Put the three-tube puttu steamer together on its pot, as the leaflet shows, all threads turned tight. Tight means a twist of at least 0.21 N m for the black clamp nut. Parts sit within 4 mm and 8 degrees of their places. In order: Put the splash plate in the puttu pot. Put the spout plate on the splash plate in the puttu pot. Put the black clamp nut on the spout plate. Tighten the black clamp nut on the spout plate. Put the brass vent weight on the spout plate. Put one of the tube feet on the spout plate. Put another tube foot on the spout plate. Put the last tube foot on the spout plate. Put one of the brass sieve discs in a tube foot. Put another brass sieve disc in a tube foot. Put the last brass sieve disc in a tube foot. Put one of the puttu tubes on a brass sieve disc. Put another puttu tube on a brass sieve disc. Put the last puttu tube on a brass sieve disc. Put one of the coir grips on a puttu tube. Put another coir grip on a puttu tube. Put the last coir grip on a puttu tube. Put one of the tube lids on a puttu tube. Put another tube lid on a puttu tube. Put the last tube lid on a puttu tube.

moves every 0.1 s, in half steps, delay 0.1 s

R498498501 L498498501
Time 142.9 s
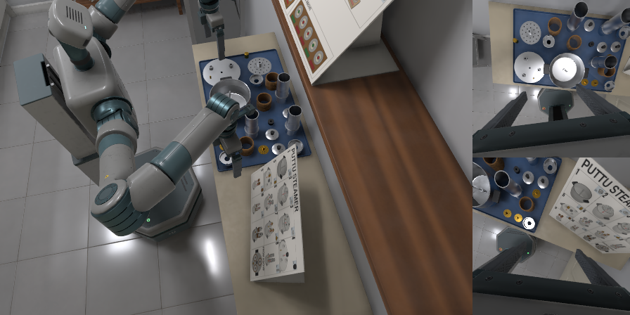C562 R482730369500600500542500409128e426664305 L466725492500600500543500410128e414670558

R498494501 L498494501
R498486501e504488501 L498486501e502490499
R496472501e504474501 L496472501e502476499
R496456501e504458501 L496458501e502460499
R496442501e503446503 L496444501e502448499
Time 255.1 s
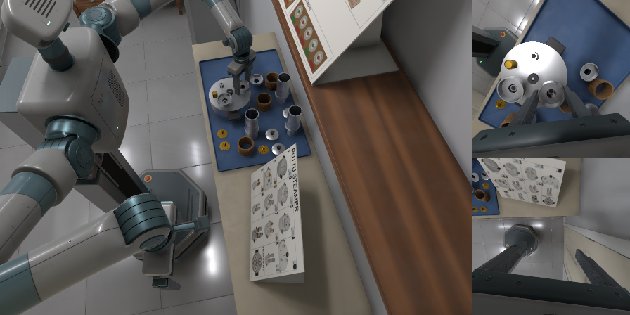C562 R456685283500600500502500400128e379620248 L493771478500600500559500581064e444683545

L498512500500500502500
L498510500
hold
hold
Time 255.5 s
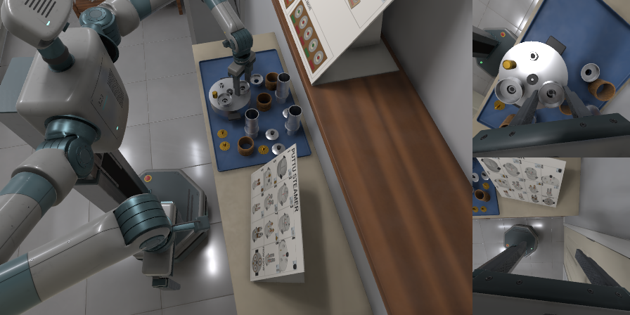C562 R456685283500600500502500400128e379620248 L493773478500600500559500581064e445684544

hold
hold
L498498500500500498515
hold
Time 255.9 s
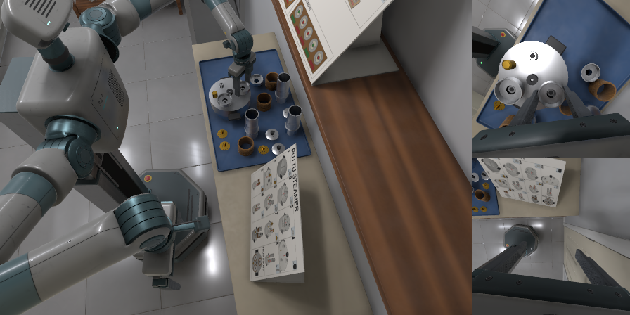C562 R456685283500600500502500400128e379620248 L493773478500600500559500581079e445684544

hold
hold
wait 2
L498476502
L500454502
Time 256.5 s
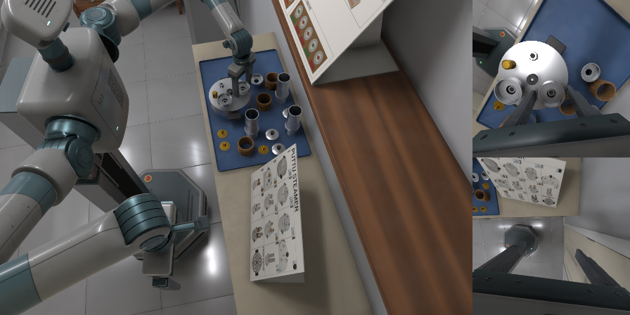C562 R456685283500600500502500400128e379620248 L493773478500600500559500581079e445684544

L509438507500502500500
L520442515
L545460532500504500500e506476497
L562484552500506502500e506482497
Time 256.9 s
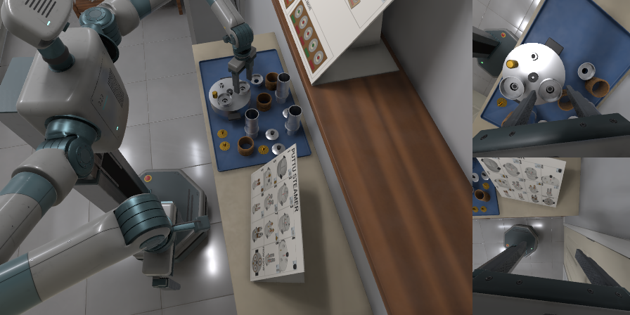C562 R456685283500600500502500400128e379620248 L495764479500600500560500580079e444680545

L573502574500508500500
L570516591500510500500
L555532599500510500500
L536548598500510500500
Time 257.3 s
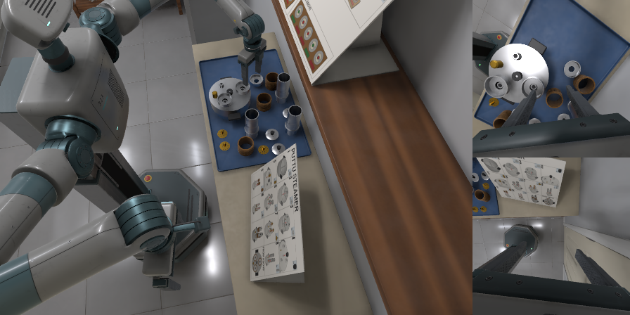C562 R456685283500600500502500400128e379620248 L506765490499600500563500578079e443679546

L519564590500508498500
L509572579502506498500
L501574564502504498500
L499570549
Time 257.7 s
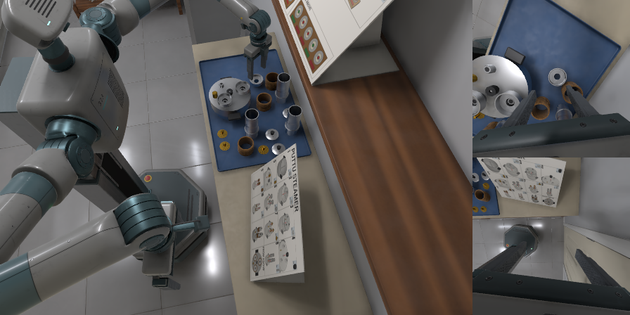C562 R456685284500600500502500400128e378620248 L509775504499600500566501575079e440684548

L496560531500502498500
L496548517
L497534507
L498524502
